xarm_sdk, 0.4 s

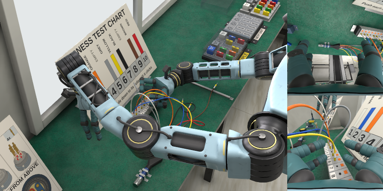R 547 -42 80, 29 96 0, 96 -29 0, 34, tips 19 -25 110, 19 25 110, -19 25 110, -19 -25 110. L 560 182 173, -31 -14 -94, 21 -97 8, 112, tips 19 66 131, 19 -66 131, -19 -66 131, -19 66 131. Base. Camera 15 854 1121, 36 -61 -70, -85 -52 1
right.set_servo_cartesian([547.3, -41.9, 80.3, -73.8, -89.8, -32.9])
right.set_gripper_position(262)
right.move_thumb(18.6, -25.4, 109.6)
right.move_index(18.6, 25.2, 109.7)
right.move_middle(-18.6, 24.8, 109.8)
right.move_ring(-18.6, -25.3, 109.7)
left.set_servo_cartesian([560.3, 182.3, 172.6, 175.1, 19.1, 10.4])
left.set_gripper_position(850)
left.move_thumb(18.6, 66.1, 131.1)
left.move_index(18.6, -66.1, 131.1)
left.move_middle(-18.6, -66.1, 131.0)
left.move_ring(-18.6, 66.1, 131.1)
base.move(0.0, 0.0, 0.0)

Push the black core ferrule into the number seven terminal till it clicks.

right.set_servo_cartesian([544.7, -67.2, 83.8, -91.2, -89.8, -15.4])
right.move_thumb(18.6, -25.6, 109.6)
right.move_index(18.6, 25.2, 110.1)
right.move_middle(-18.6, 26.5, 109.9)
right.move_ring(-18.6, -25.7, 110.2)
left.set_servo_cartesian([560.5, 182.5, 172.3, 175.2, 19.1, 10.5])
base.move(-0.1, -0.1, 0.0)
